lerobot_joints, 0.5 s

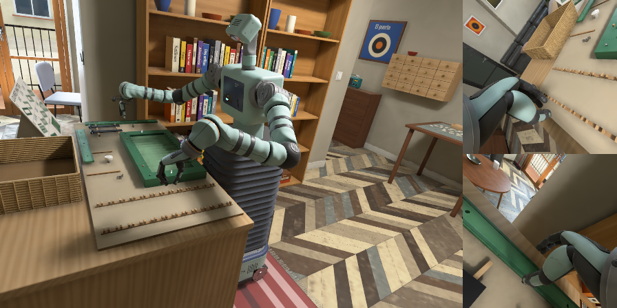R joints 29 48 -1 75 50 -119 122, 487 -572 57, 0 1 -100, 1 -100 -1, 54, tips 13 6 105, 20 72 105, 6 73 105. L joints 27 62 -3 97 93 -87 21, 521 400 163, -1 0 -100, -94 34 1, 12, tips 12 -27 104, 20 -51 105, 6 -52 105. Torso joints 256. Base. Camera 771 1096 600, -50 -77 -40, -86 49 13
{"right_j1.pos": 29.4, "right_j2.pos": 47.7, "right_j3.pos": -1.3, "right_j4.pos": 74.7, "right_j5.pos": 50.2, "right_j6.pos": -119.4, "right_j7.pos": 122.4, "right_grip.pos": 67, "right_thumb_x.pos": 12.8, "right_thumb_y.pos": 6.2, "right_thumb_z.pos": 104.7, "right_index_x.pos": 19.6, "right_index_y.pos": 72.3, "right_index_z.pos": 105.4, "right_middle_x.pos": 5.5, "right_middle_y.pos": 72.7, "right_middle_z.pos": 105.2, "left_j1.pos": 26.7, "left_j2.pos": 61.6, "left_j3.pos": -2.6, "left_j4.pos": 96.8, "left_j5.pos": 92.9, "left_j6.pos": -87.0, "left_j7.pos": 21.1, "left_grip.pos": 15, "left_thumb_x.pos": 12.5, "left_thumb_y.pos": -27.0, "left_thumb_z.pos": 104.2, "left_index_x.pos": 19.7, "left_index_y.pos": -51.4, "left_index_z.pos": 104.9, "left_middle_x.pos": 5.6, "left_middle_y.pos": -51.8, "left_middle_z.pos": 105.1, "t1.pos": 255.7, "forward.pos": 0.0, "left.pos": 0.0, "turn_left.pos": 0.0}

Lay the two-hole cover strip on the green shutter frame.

{"right_j1.pos": 28.7, "right_j2.pos": 46.3, "right_j3.pos": -4.9, "right_j4.pos": 70.7, "right_j5.pos": 45.2, "right_j6.pos": -111.8, "right_j7.pos": 121.7, "right_grip.pos": 67, "right_thumb_x.pos": 12.5, "right_thumb_y.pos": 5.7, "right_thumb_z.pos": 104.6, "right_index_x.pos": 19.6, "right_index_y.pos": 72.4, "right_index_z.pos": 105.4, "right_middle_x.pos": 5.5, "right_middle_y.pos": 73.0, "right_middle_z.pos": 105.3, "left_j1.pos": 26.8, "left_j2.pos": 61.6, "left_j3.pos": -2.6, "left_j4.pos": 96.8, "left_j5.pos": 92.9, "left_j6.pos": -87.0, "left_j7.pos": 21.1, "left_grip.pos": 14, "left_thumb_x.pos": 12.6, "left_thumb_y.pos": -27.3, "left_thumb_z.pos": 104.2, "left_index_x.pos": 19.8, "left_index_y.pos": -51.5, "left_index_z.pos": 104.9, "left_middle_x.pos": 5.5, "left_middle_y.pos": -51.8, "left_middle_z.pos": 105.2, "t1.pos": 255.7, "forward.pos": 0.0, "left.pos": 0.1, "turn_left.pos": 0.0}
